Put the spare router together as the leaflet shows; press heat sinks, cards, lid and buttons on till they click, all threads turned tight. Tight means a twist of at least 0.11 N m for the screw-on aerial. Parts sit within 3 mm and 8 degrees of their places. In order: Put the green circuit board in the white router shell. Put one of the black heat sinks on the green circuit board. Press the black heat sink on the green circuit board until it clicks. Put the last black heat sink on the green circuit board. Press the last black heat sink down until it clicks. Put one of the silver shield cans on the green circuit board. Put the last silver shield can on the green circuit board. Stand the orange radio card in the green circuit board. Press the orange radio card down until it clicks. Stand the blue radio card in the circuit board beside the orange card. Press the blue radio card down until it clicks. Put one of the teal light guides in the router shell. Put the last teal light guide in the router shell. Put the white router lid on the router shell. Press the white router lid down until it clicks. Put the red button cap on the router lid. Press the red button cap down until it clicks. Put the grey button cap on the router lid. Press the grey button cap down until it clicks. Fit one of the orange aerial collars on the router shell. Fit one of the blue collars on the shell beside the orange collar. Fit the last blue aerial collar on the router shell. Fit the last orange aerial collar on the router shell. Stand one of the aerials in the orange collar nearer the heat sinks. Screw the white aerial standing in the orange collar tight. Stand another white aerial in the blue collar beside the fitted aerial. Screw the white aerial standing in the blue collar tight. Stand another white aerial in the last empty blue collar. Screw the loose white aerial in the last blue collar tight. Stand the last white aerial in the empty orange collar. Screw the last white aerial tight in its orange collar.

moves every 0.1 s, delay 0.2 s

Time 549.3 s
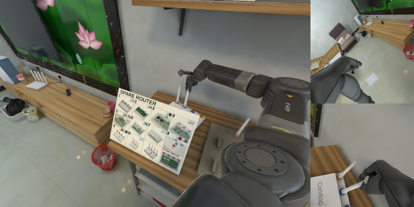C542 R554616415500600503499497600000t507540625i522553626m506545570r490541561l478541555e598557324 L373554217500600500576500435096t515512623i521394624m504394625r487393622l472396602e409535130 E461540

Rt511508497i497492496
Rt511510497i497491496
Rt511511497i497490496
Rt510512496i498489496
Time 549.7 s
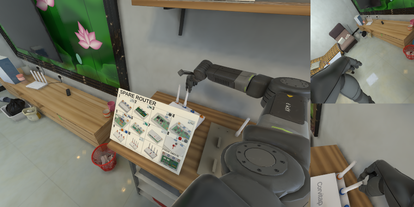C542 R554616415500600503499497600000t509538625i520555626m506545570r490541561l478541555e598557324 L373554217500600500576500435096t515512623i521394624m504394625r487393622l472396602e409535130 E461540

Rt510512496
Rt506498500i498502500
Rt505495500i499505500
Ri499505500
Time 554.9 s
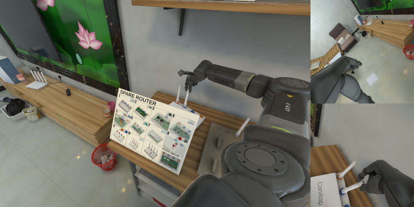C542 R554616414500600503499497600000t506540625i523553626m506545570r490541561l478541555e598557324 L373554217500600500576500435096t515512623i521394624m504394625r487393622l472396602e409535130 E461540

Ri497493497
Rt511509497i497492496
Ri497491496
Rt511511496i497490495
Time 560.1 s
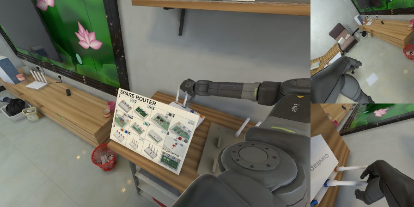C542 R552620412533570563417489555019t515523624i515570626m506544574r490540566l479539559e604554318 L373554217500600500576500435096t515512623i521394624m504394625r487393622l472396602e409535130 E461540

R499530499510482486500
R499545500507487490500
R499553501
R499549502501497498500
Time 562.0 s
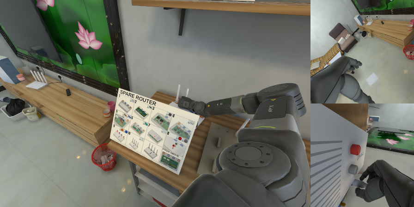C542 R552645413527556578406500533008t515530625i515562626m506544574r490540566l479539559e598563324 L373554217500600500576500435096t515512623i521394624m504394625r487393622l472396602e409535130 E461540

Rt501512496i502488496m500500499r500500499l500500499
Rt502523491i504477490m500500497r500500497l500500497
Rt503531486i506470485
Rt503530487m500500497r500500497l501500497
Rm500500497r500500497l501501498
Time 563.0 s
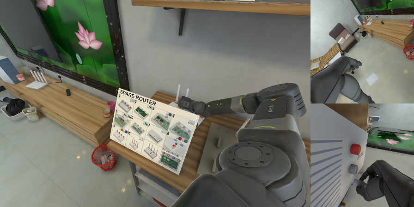C542 R552645413527556578406500533004t515533624i516560625m507544567r491540559l479540554e598563324 L373554217500600500576500435096t515512623i521394624m504394625r487393622l472396602e409535130 E461540

R497500502500514500500
R496500502500520500500m500500497r499501498l500501499
R496501502500521499500
R497501503500521499500
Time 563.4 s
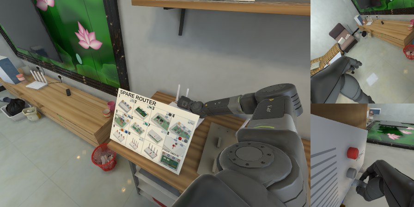C542 R552645413539556573412499548005t515532624i516559625m507544565r490541557l479540552e596564326 L373554217500600500576500435096t515512623i521394624m504394625r487393622l472396602e409535130 E461540

R497501503500521500500
R497501503500521500500i505472487m500501499r500502499l500501499
R497501503499520500500
R498501502499516499500
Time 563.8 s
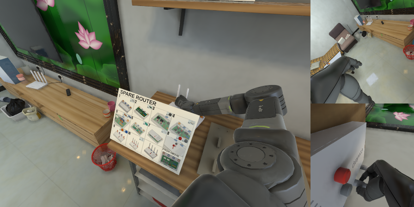C542 R552645414558556559429499570005t514532624i516559625m507545563r490542556l478541551e590568330 L373554217500600500576500435096t515512623i521394624m504394625r487393622l472396602e409535130 E461540

R499501501499511499500
R499501501500508500500t505532487
R499501501500507500500
R499502501500507500500
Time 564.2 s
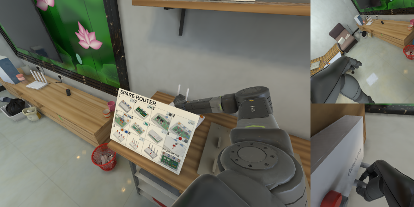C542 R552645414568556548443500582006t514531624i517559625m507545562r490543556l478542551e586571333 L373554217500600500576500435096t515512623i521394624m504394625r487393622l472396602e409535130 E461540

R499502501500508500500
R499501502500512500500t506532485i504473487
R499501502499516500500
R499501502499513499500
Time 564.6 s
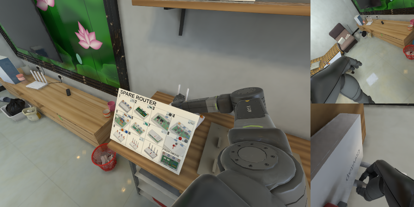C542 R552645414574556538454499589006t514531625i517558625m507545562r490543556l478542551e582573335 L373554217500600500576500435096t515512623i521394624m504394625r487393622l472396602e409535130 E461540

hold
Rt507533486i504474488
hold
hold
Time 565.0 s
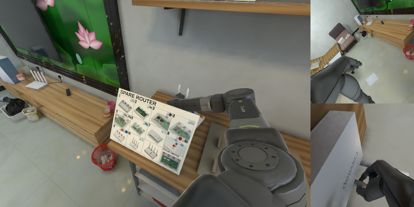C542 R552645414577556532462500592006t514531624i516558625m507545562r490543556l478542551e578575336 L373554217500600500576500435096t515512623i521394624m504394625r487393622l472396602e409535130 E461540

R500499500
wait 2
Rt508533485
Rt505523492i502483493
Rt501506499i500496499
Rt500499500i501501500
Rt500499500i500501500
Rt500499500i500502500
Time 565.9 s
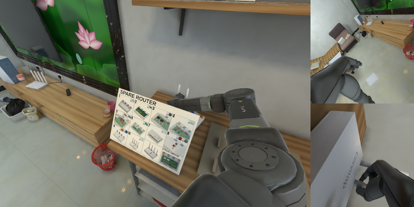C542 R552645414577556532461500592008t514529625i516559625m507545562r490543556l478542551e578575336 L373554217500600500576500435096t515512623i521394624m504394625r487393622l472396602e409535130 E461540

Rt500498500i500502500
Rt501494499i500507500m500500502r500499502l500499501
Ri499510500m500497504r500496504l501498505
Rt501497499i499507500m500498508r500499505l500499503
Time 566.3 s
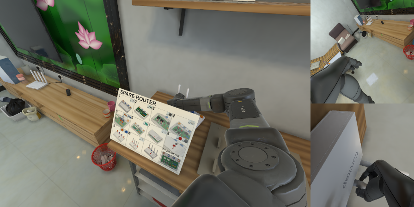C542 R552645414577555532462500592015t514525624i516565625m507545563r490543557l478542551e578575336 L373554217500600500576500435096t515512623i521394624m504394625r487393622l472396602e409535130 E461540

Rt500499500m500498508r500499503l501498506
Rt500501500m499500506r500501504
Rm499501504r500500504
Rm500500502l500500502
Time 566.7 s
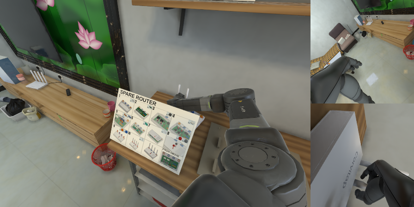C542 R552645414577555532462500592018t515523624i515570625m506543572r490541562l479539558e578575336 L373554217500600500576500435096t515512623i521394624m504394625r487393622l472396602e409535130 E461540

Rm500501502r500500502
Rr500500502
R499500500i500501500r500499502
R491496497t500503500i499497500
R481489492
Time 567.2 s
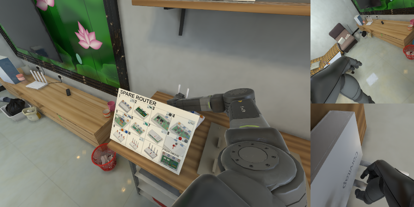C542 R552645414577555532462500592018t515524624i515571625m506544574r490540566l478539559e578575336 L373554217500600500576500435096t515512623i521394624m504394625r487393622l472396602e409535130 E461540

R479473488500500502500i500497500
R486456486499500505500t501503500i501497500
R509452481496501512500t500499500i500501500
R532461475494502520500t500504499i500496499
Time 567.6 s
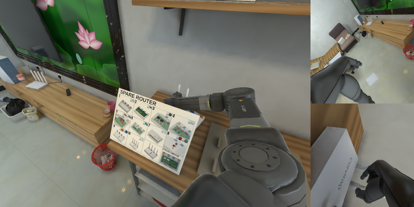C542 R545633409574559531462499592013t515528624i515567625m506544574r490540566l478539559e580572336 L373554217500600500576500435096t515512623i521394624m504394625r487393622l472396602e409535130 E461540

R550471470492502525500t501515496i502485496m500500497r500500497l501500498
R556476468491502527500t503526491i504475491
R557478468491503527500t500495501i499504501m500500501r500500501l500500501
R555479469491503527500t499486504m500500502r500500502l500500502e544459434
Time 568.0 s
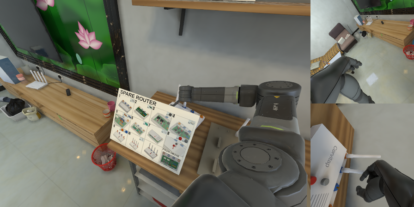C542 R560624399555580523464498593000t516541620i517553621m506544572r490540564l479539558e602556321 L373554217500600500576500435096t515512623i521394624m504394625r487393622l472396602e409535130 E461540

R551481470492502526500
R547482473492502525500
R547483475493502523500e516475449
R549483475494503521500e515494449
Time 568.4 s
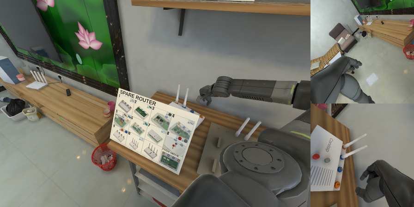C542 R582616386521597511468497595013t515527624i515566625m506544574r490540566l479539560e615542298 L373554217500600500576500435096t515512623i521394624m504394625r487393622l472396602e408535130 E461540

R552486472495502519500e515511448
R552493468496501513500
R553499466
R552502466499500502500
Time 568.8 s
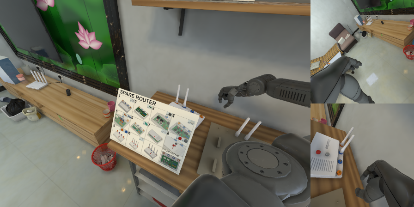C542 R599612376501600505472495596013t515527624i515566625m506544574r490540566l479539560e621542278 L373554217500600500576500435096t515512623i521394624m504394625r487393622l472396602e408535130 E461540

R549503469
R540503474
R528502482
R514501491
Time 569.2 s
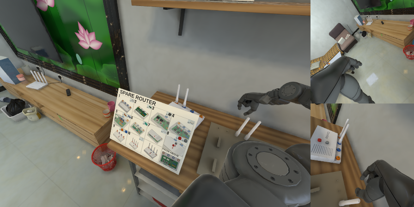C542 R618613364498600505472495596013t515527624i515566625m506544574r490540566l479539560e622549264 L373554217500600500576500435096t515512623i521394624m504394625r487393622l472396602e408535131 E461540

hold
hold
hold
R499500500
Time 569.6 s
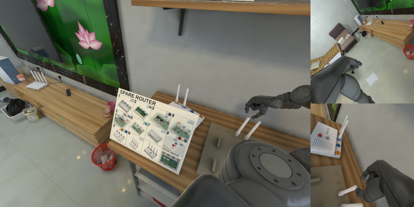C542 R622614361499600504472495596013t515527624i515566625m506544574r490540566l479539560e622550262 L373554217500600500576500435096t515512623i521394624m504394625r487393622l472396602e408535131 E461540

R500507499
R502516498499500500500
R502520499
R501519499
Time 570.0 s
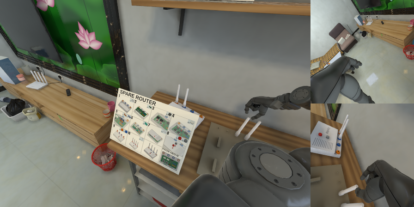C542 R622617361499600504472496596013t515527624i515566625m506544574r490540566l479539560e622551263 L373554217500600500576500435096t515512623i521394624m504394625r487393622l472396602e408535131 E461540

R499514499
R499508500
R499503500
hold
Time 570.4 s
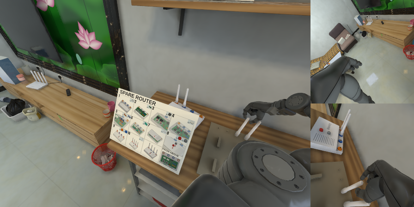C542 R623623360499600503472496596013t515527624i515566625m506544574r490540566l479539560e622554263 L373554217500600500576500435096t515512623i521394624m504394625r487393622l472396602e408535131 E461540

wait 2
Rt500506500i500497501
hold
Ri500496500
Rt500505500i501493500
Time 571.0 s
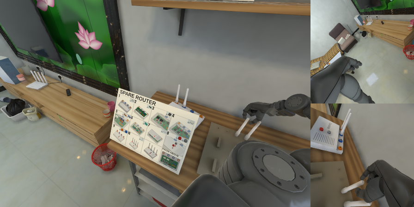C542 R623623360499600503472496596010t515530624i515565626m506544574r490540566l479539560e622554263 L373554217500600500576500435096t515512623i521394624m504394625r487393622l472396602e408535131 E461540

hold
Rt500504500i501494500
Rt500501499i500497499
Rt500506498i501494498m500500499r500500499l500500499
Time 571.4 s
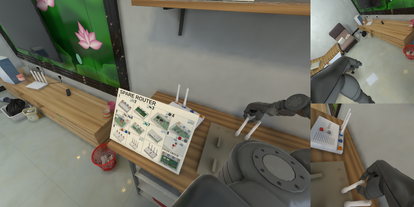C542 R623623360499600503472496596002t515534625i516559626m506544574r490540566l479539560e623554263 L373554217500600500576500435096t515512623i521394624m504394625r487393622l472396602e408535131 E461540

Rt501510496i502490496m500500497r500500497l500500497
Rt501512496i502489496l501500497
Rm500500497r500500497
Rm500500497r500500497l501501498
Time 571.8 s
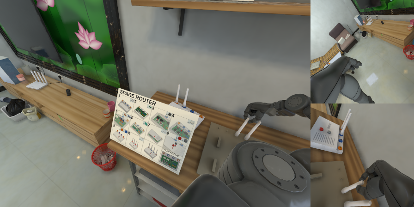C542 R623623360499600503472496596001t515535624i517558625m506544572r490540564l478539558e622554263 L373554217500600500576500435096t515512623i521394624m504394625r487393622l472396602e408535131 E461540

Rm500500497l501500498
Rm500500497r500500497l500500498
Rm500500497r500500497l500500498
hold
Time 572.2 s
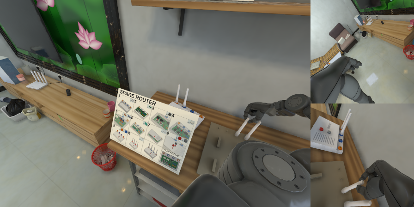C542 R623623360499600503472496596000t515535624i517557625m506544568r490540561l479539555e623554263 L373554217500600500576500435096t515512623i521394624m504394625r487393622l472396602e408535131 E461540

R499494501m500500497r500501497l500501498
R499489501
R499483500
R497479501t502511497m500501498r499501499l500501499
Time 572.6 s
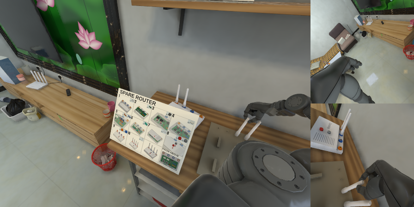C542 R623622360499600503472496596000t515535624i517557625m506544565r490540558l479540553e622554263 L373554217500600500576500435096t515512623i521394624m504394625r487393622l472396602e408535131 E461540

R490474507
R480471515
R466479525r500502499
R455491533
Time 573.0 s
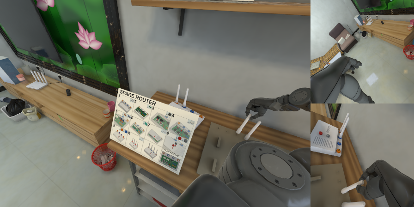C542 R621614362499600503472496596001t516535624i517557625m506545563r490541557l478541551e622549264 L373554217500600500576500435096t515512623i521394624m504394625r487393622l472396602e408535131 E461540

R449498538
R447499540
R448499540500500500500
R448499539
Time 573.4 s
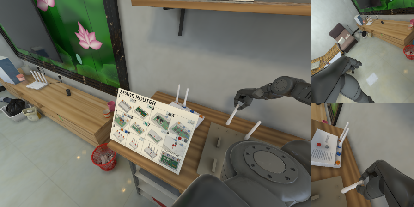C542 R602610376499600503472497596001t516535624i517558625m506545563r490543556l478541551e621543278 L373554217500600500576500435096t515512623i521394624m504394625r487393622l472396602e408535131 E461540

R448499538
R447498538
R448498538500500500500
R451499537
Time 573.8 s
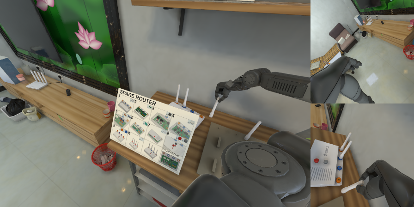C542 R581610391499600503471497596001t516535624i517558625m506545563r490543556l478541551e616543296 L373554217500600500576500435096t515512623i521394624m504394625r487393622l472396602e408535130 E461540

R461503529
R474506520
R488504509
R495501503
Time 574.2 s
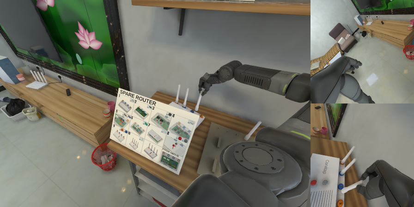C542 R567611401499600502471497596001t516535624i517558625m506545563r490543556l478541551e610548310 L373554217500600500576500435096t515512623i521394624m504394625r487393622l472396602e409535130 E461540

hold
hold
hold
R500500501
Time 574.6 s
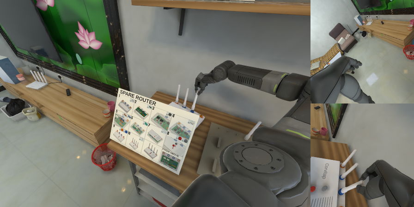C542 R565611403499600503472497596001t516535624i517558625m506545563r490543556l478541551e609549311 L373554217500600500576500435096t515512623i521394624m504394625r487393622l472396602e409535130 E461540

hold
R500501500
R500502500
R499502500
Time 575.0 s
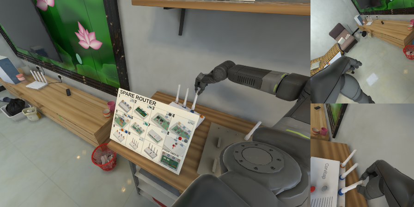C542 R565612403499600503472497596001t516535624i517558625m506545563r490543556l478541551e609549311 L373554217500600500576500435096t515512623i521394624m504394625r487393622l472396602e409535130 E461540

R499502500
hold
hold
hold
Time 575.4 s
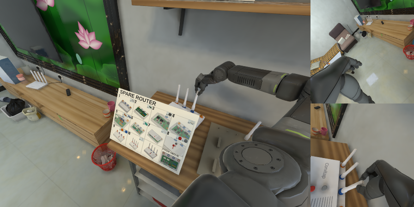C542 R565613403499600503472497596001t516535624i517558625m506545563r490543556l478541551e609549311 L373554217500600500576500435096t515512623i521394624m504394625r487393622l472396602e409535130 E461540

hold
R498500501
hold
R498501501
R499502500
R499502500
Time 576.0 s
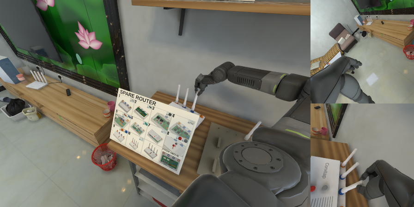C542 R565613403499600503472497596001t516535624i517558625m506545563r490543556l478541551e609549311 L373554217500600500576500435096t515512623i521394624m504394625r487393622l472396602e409535130 E461540

R499501500
hold
hold
hold
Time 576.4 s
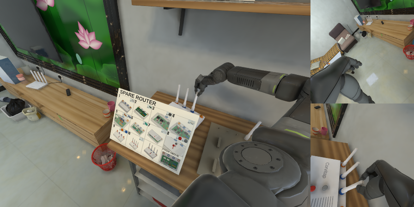C542 R565614403499600503472497596001t516535624i517558625m506545563r490543556l478541551e609549311 L373554217500600500576500435096t515512623i521394624m504394625r487393622l472396602e409535130 E461540

R499500501500504500500t503512496
R499501500500508500500
R499502500500511500500
R499502500500512500500
R499502500500513500500
